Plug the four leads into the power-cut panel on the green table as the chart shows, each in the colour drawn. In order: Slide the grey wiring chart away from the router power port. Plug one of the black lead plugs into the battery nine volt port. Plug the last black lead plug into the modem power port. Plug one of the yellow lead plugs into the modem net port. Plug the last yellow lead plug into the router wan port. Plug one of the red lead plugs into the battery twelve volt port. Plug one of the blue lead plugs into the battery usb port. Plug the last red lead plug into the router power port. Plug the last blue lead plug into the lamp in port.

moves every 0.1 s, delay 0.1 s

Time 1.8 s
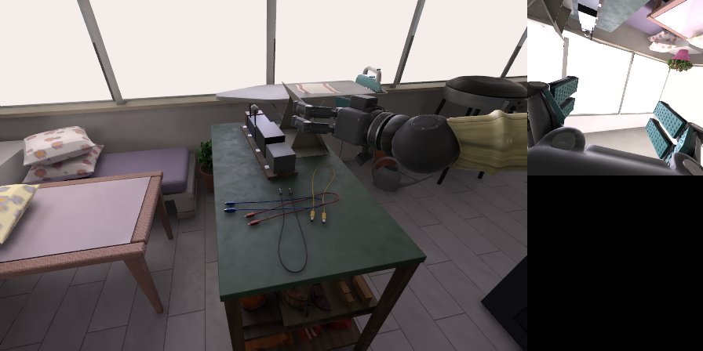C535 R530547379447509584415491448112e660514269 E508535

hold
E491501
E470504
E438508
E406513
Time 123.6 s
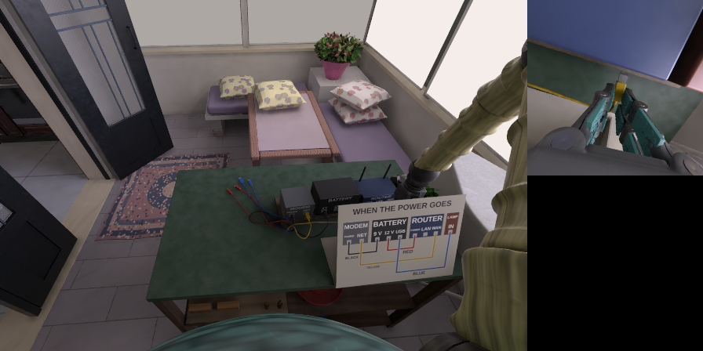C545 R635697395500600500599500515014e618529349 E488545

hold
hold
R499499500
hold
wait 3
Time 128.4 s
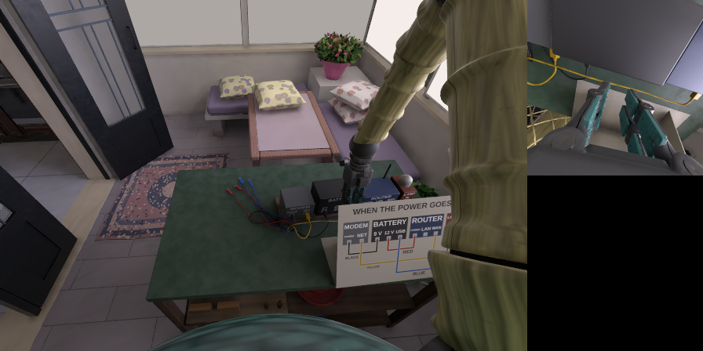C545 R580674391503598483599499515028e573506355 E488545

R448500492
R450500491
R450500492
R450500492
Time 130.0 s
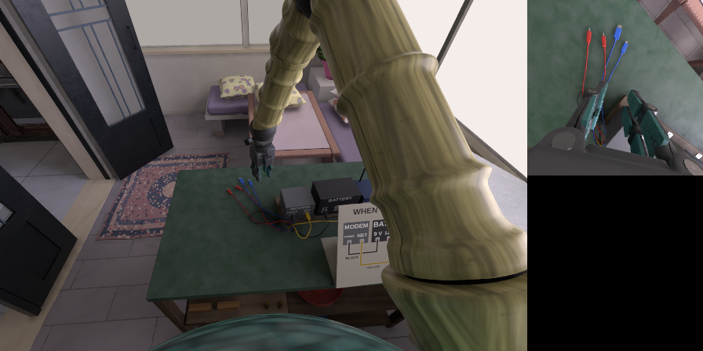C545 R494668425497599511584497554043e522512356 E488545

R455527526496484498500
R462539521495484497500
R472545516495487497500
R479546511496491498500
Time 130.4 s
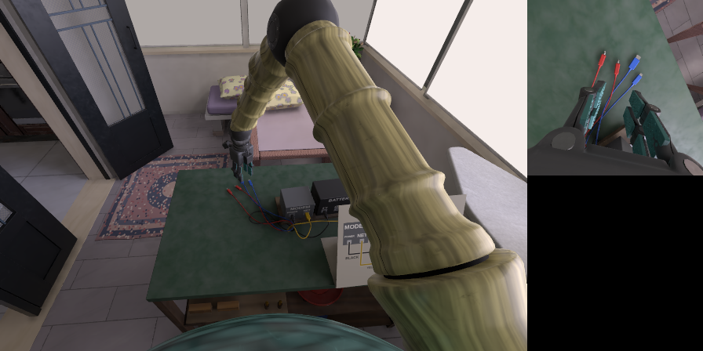C545 R478681434499600503571499571042e516529362 E488545

R487540508498495499500
R493534504500498500500
R497525502
R500516500
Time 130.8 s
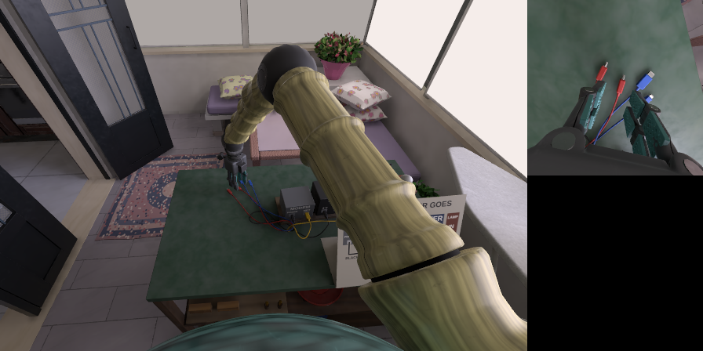C545 R473699437501600499566500575042e511552368 E488545

R501508500
hold
R500500500
hold
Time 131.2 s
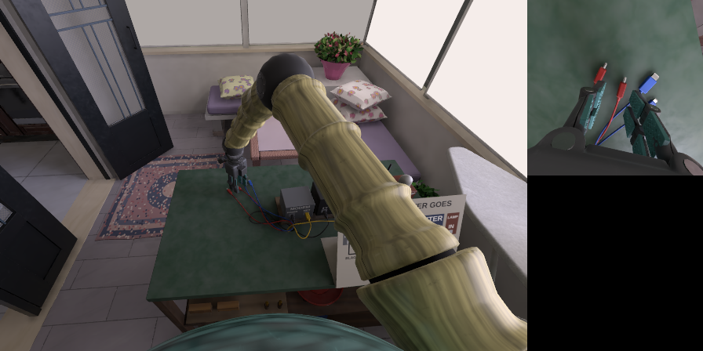C545 R473701437500600500566500575042e511553368 E488545

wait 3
R500500500500500500489
R501502501498500498500
R502504502497500497500
R502504503497500496488
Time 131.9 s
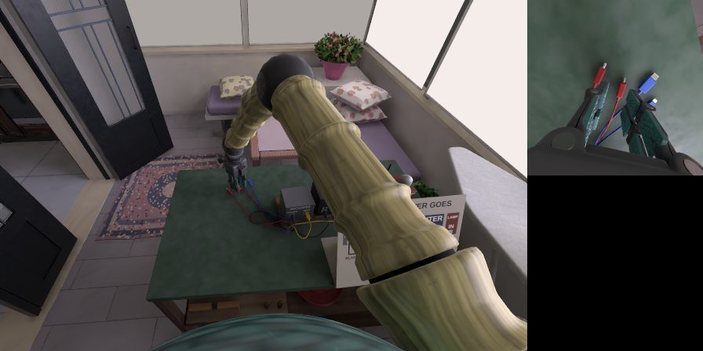C545 R473702438502600498566500575031e511555368 E488545

R503504503496500496500
R503504501496500496500
R502504501497500496500
R500505501
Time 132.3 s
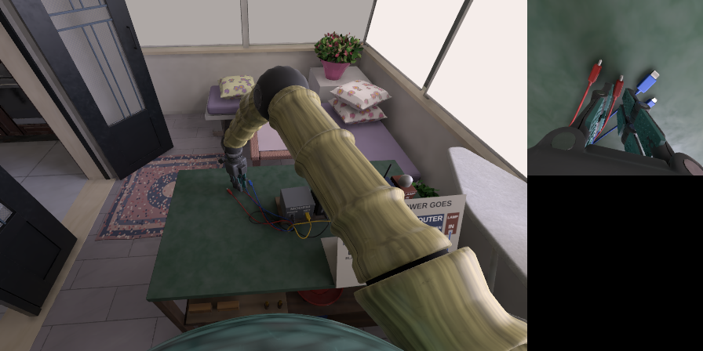C545 R475703439507600493566501575019e509560368 E488545

R500506500
R500505500
R500505499
R500504500
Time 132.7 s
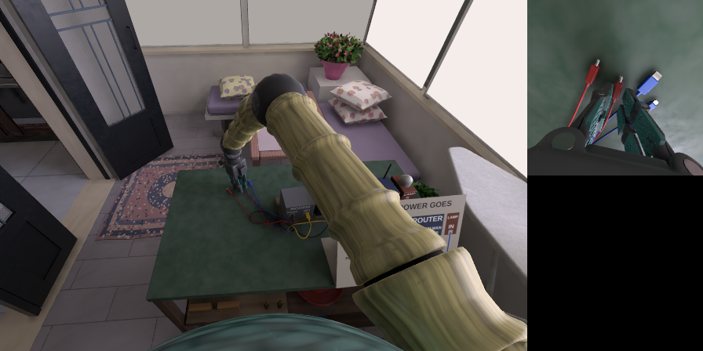C545 R475706439509599492566500575019e508564368 E488545

R500503500
R500502500
R500502500
R500502500
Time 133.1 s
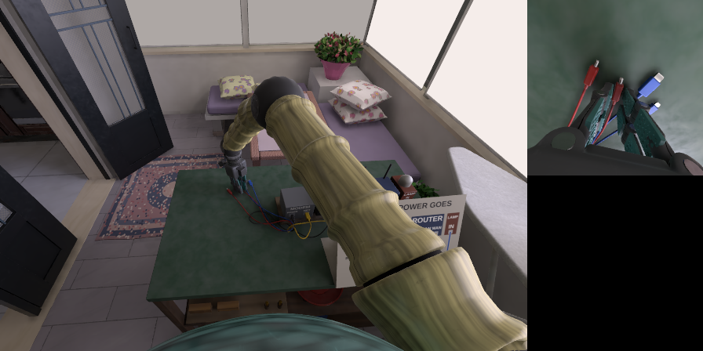C545 R475707439509599492566500575019e508565369 E488545

R500500500
hold
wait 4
R501500499505500505500
R501499498508500510481
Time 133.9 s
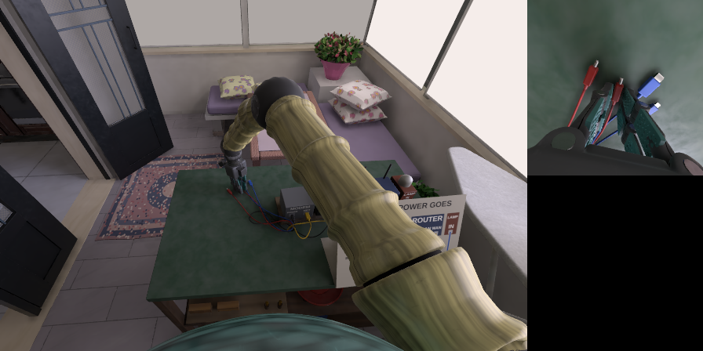C545 R475707439509599492566500575019e508565369 E488545

R501498498506500507500
hold
hold
hold
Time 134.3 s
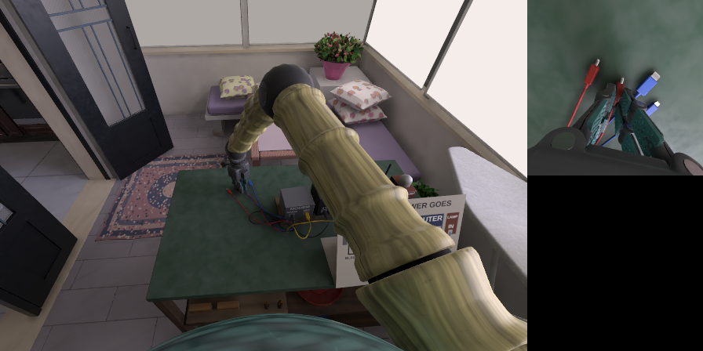C545 R475707439500600500566500575011e512559369 E488545

hold
hold
hold
hold
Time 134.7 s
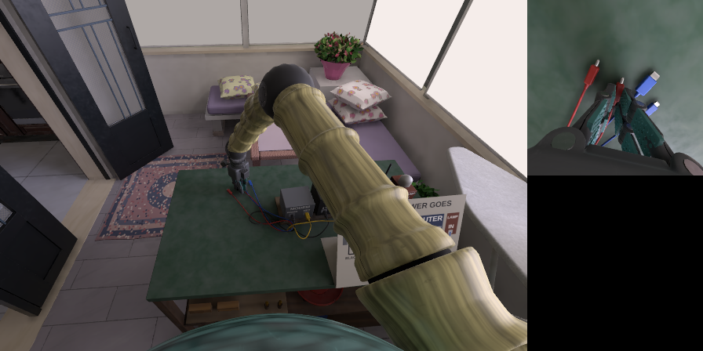C545 R475707439500600500566500575011e512559369 E488545

R500491499
R502480498
R504470493502501502500
R507467486506503503500
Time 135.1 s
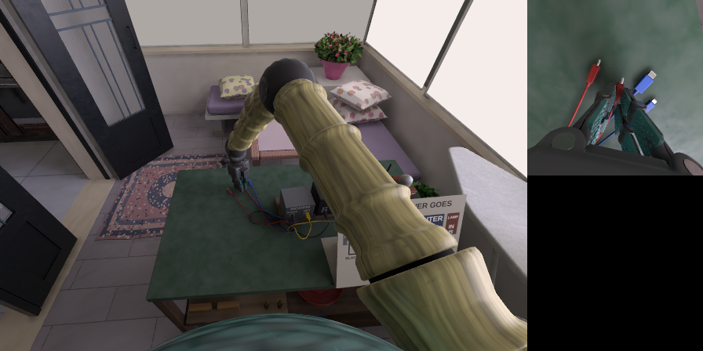C545 R476702438500600501566500575011e514550368 E488545

R510467479513505506500
R512470473519507509500
R515477469521508511500
R516485468520508512500
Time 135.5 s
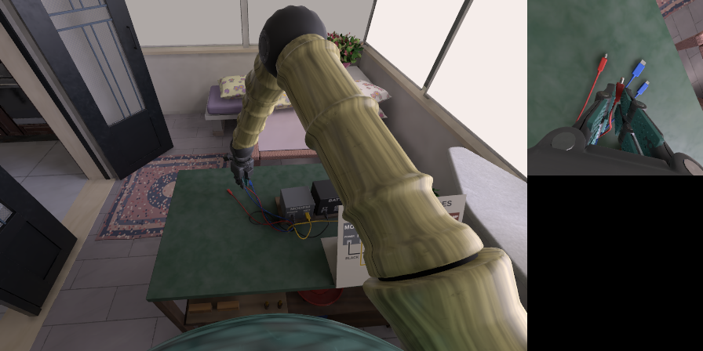C545 R479689430492598520572492569011e512531362 E488545

R518491465518509512500
R522495458515510511500
R526497450509511510500
R527499446501512508500
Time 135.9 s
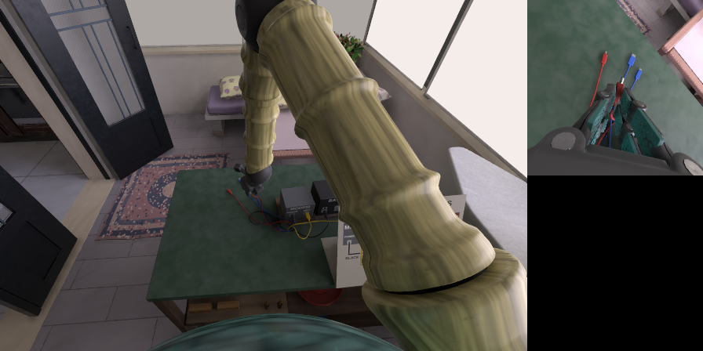C545 R490684411480584550584488553011e504518353 E488545

R528501446495512506500
R528502447491512504500
R528502450485512501500
R529500456477510496500
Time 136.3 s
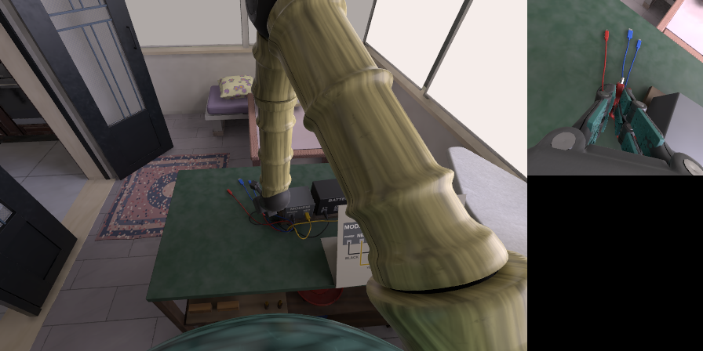C545 R502684387483587547593499537011e512513353 E488545

R532498466471510493500
R536494480468510492500
R541491495469509491500
R547488510472507492500
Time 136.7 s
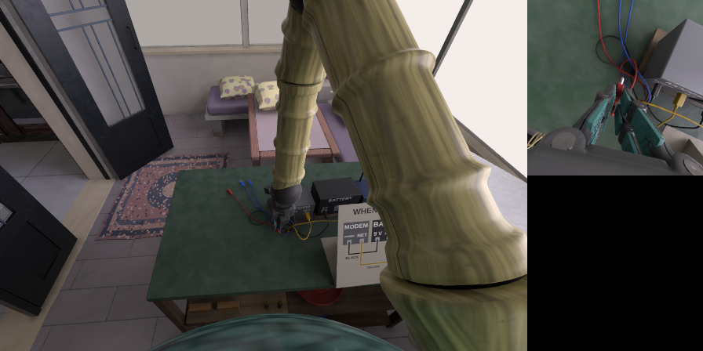C545 R517682374495599510598502521011e527505353 E488545

R549489519479505494500
R549493522488503497500
R547496518494501498500
R545498512497500498500
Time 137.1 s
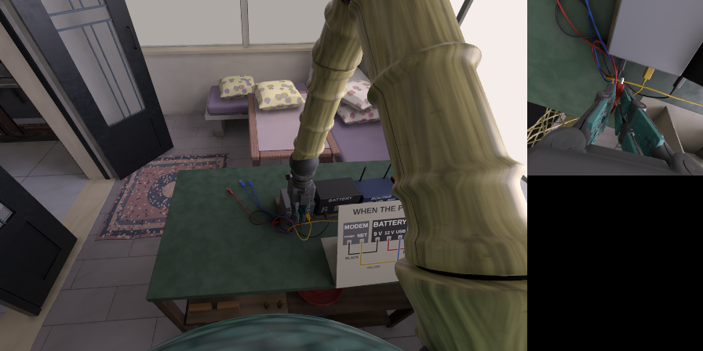C545 R538678381501599484599501514011e544506356 E488545

R543499508498500498500
R542501506
R542502506498500499500
R542504505497500498500
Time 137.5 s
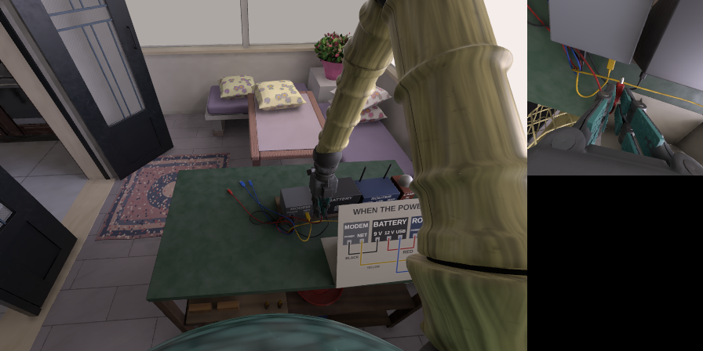C545 R557678384502598481599500514011e557507358 E488545

R539510505
R533519505501499499500
R526526505505500500500
R517527503510500502500
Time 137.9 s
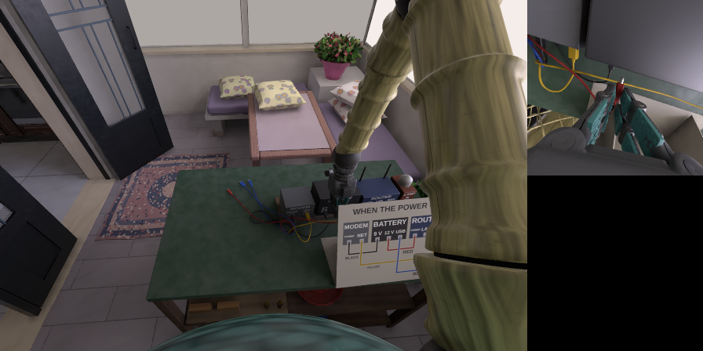C545 R573684386504598480599499515011e566515361 E488545

R509524500513500503500
R504520500512500503500
R501515501509500502500
R500509501506500501500
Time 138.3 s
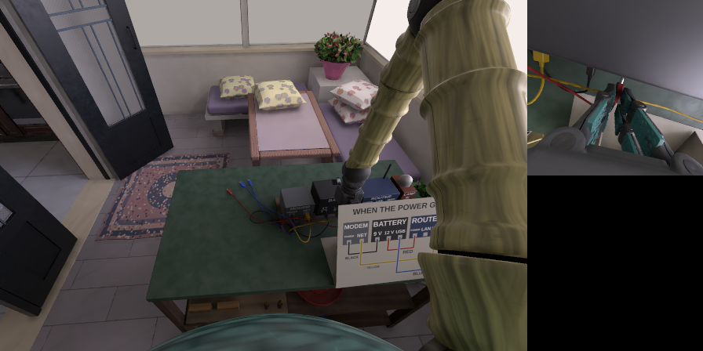C545 R577695387500600496599500514011e574520363 E488545

R500505500
hold
R499500500
hold
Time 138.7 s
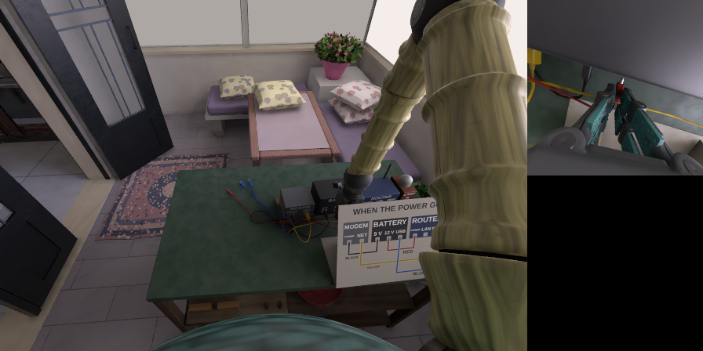C545 R578697387500600499599500514011e575521363 E488545

hold
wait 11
R500500500
R501499502501500500500
R502499504
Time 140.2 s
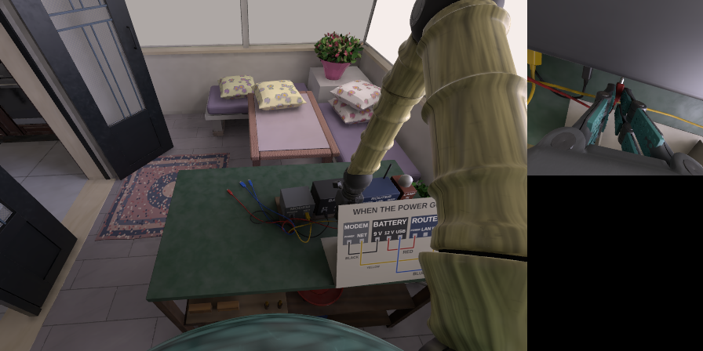C545 R578697387500600499599500514011e575521363 E488545

R502498504
R501499504
R500499504500499499500
R499500504
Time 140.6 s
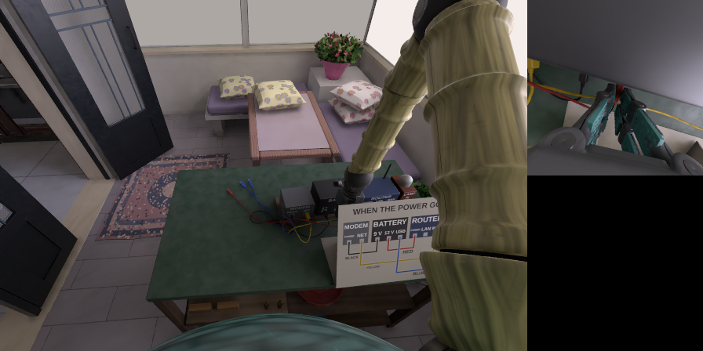C545 R578696389500600500599500514011e575521363 E488545

R499500504
R499500504
R499499505
R499500506
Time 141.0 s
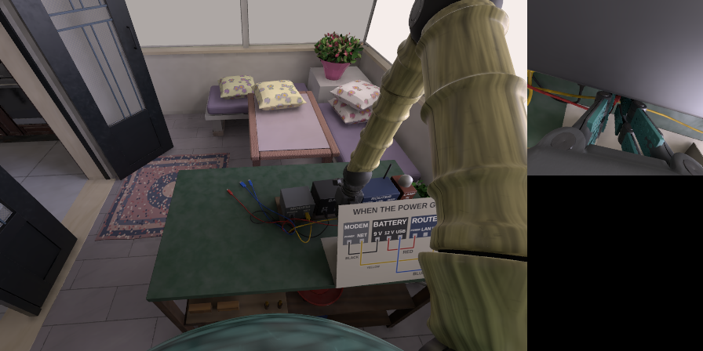C545 R578696391500600500599500515011e574522364 E488545

R499500507
R499500508
R499500508
hold
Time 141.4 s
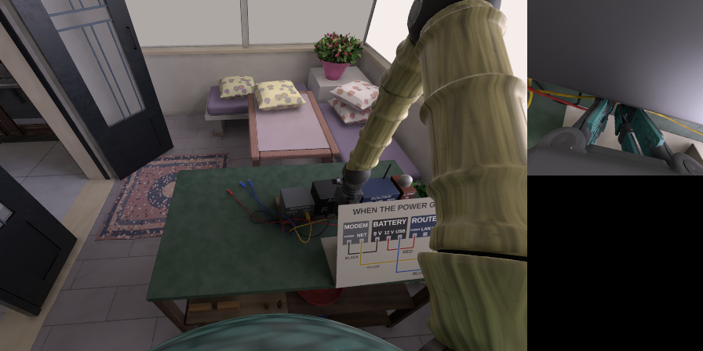C545 R578696392500600499599500515011e574522364 E488545

hold
R499500502
R500500499
hold
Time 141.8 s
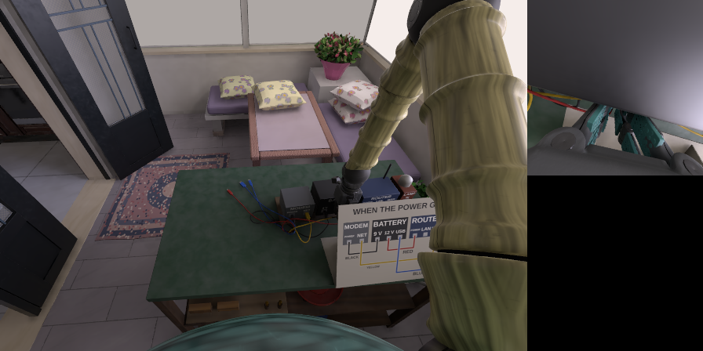C545 R578696393500600500599500515011e574522364 E488545

hold
R499500499500500500514
hold
hold
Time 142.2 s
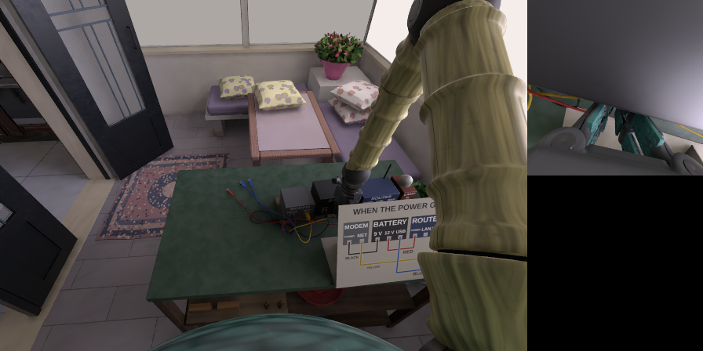C545 R578696392500600500599500515025e574522363 E488545

hold
R500499500
R500498499
R500496498
R499491498498500500500
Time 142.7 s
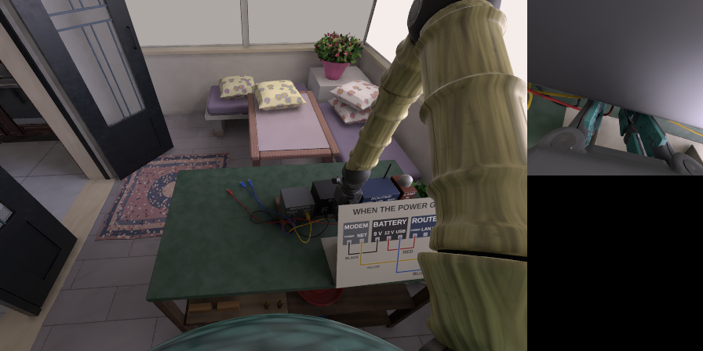C545 R578696392500600500599500515025e574521363 E488545

R498484497496500500500
R497478496494500499500
R495473495493500499500
R491468496492500499500
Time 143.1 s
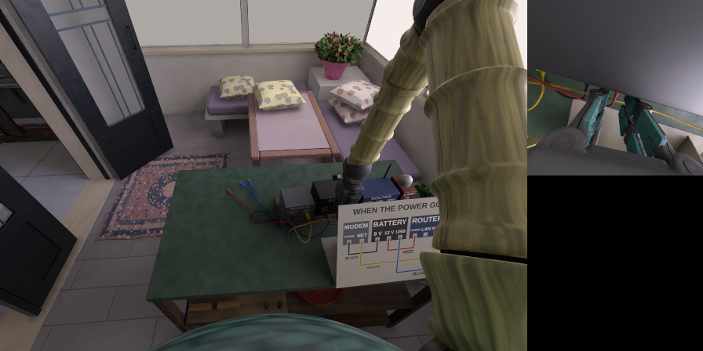C545 R577690391501600495599500515025e573516361 E488545

R485465497492500498500
R472472497493500498500
R459482495
R451491493
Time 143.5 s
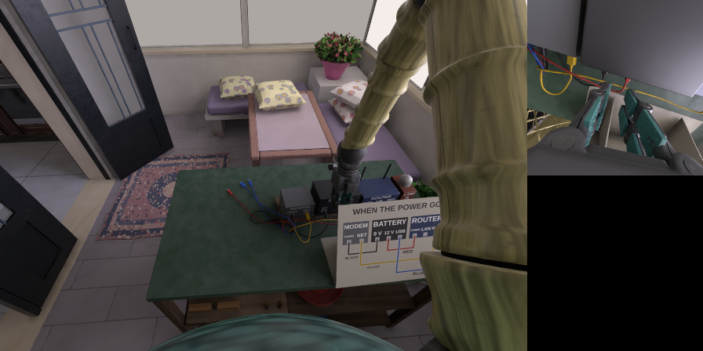C545 R567675389502599484599500515025e561505356 E488545

R450497492
R450500492501500501500
R450500494
R450497504502500501500
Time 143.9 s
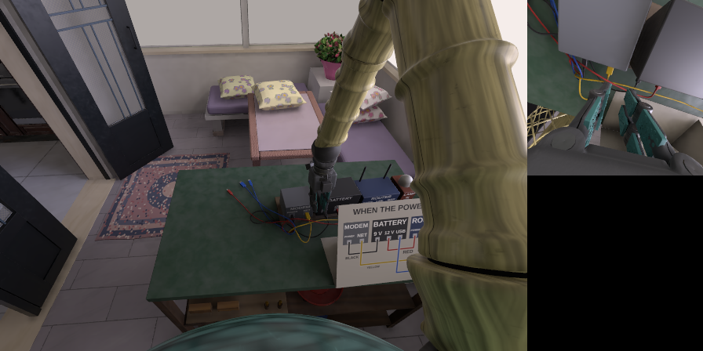C545 R546674386502599484599500515025e545504355 E488545

R451494517506499502500
R459492530514497503500
R468491540522495505500
R474491540528494506500
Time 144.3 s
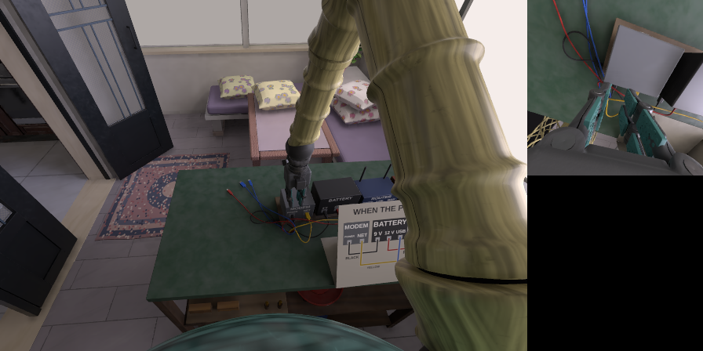C545 R528672394501600495599500517025e535502353 E488545

R476491537531494507500
R473491535531494507500
R469492536529493506506
R463494538522492504500
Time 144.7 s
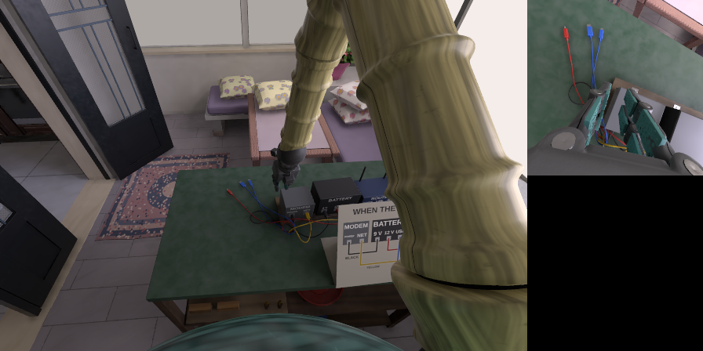C545 R515668413490590542596498527025e526503351 E488545

R458497540513492501510
R456502539504492498500
R456508537496491496500
R462517531486492493500
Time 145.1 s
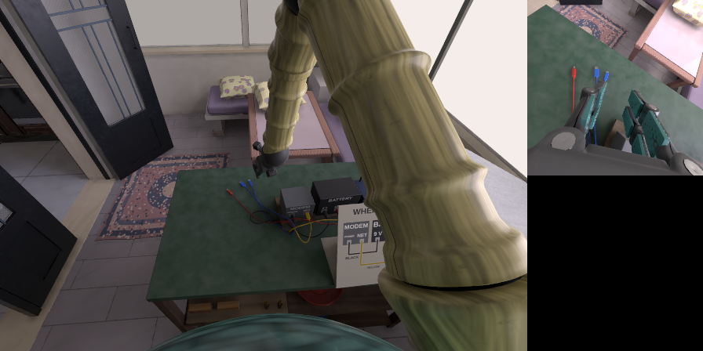C545 R497668430484584552592494538040e516511354 E488545

R470524524479493491500
R477530519475494489500
R482534514475494489503
R485538511479495492500
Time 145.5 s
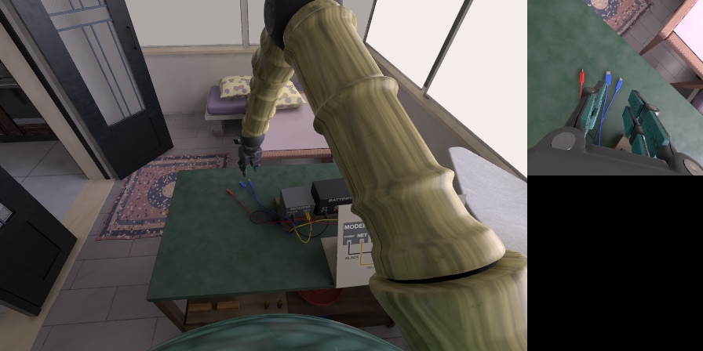C545 R485678439491596525587495548039e515524360 E488545

R488539509485496494500
R492535506492498497500
R494529503
R497519501
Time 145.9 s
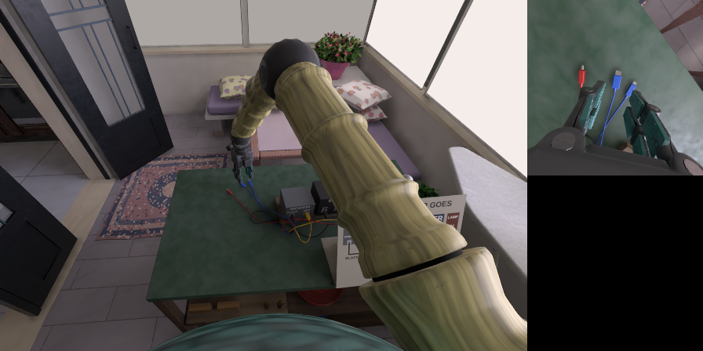C545 R479696443500600500584500554043e512552368 E488545

R499512500501500500500
R501505500
R500502500
R500500500
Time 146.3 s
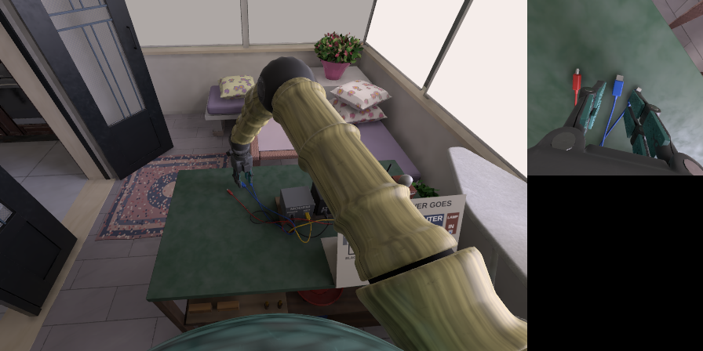C545 R479701444500600500584500554043e512555368 E488545

hold
hold
R500500500500500500479
R500502500500499500500
R501504499500497500500
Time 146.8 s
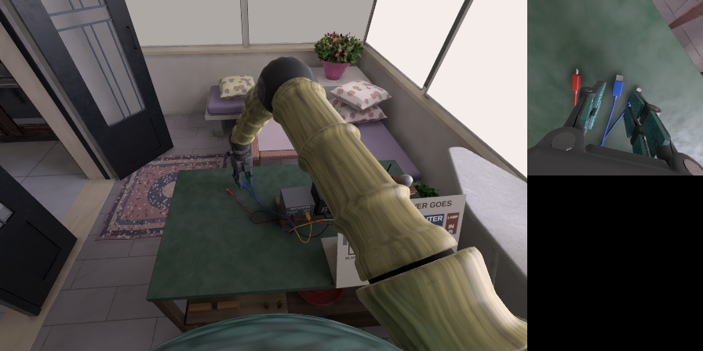C545 R479701444500600500584500554036e512555369 E488545

R502505499500496500500
R502505499500497500500
R501505499500497500500
R501505499500496500500
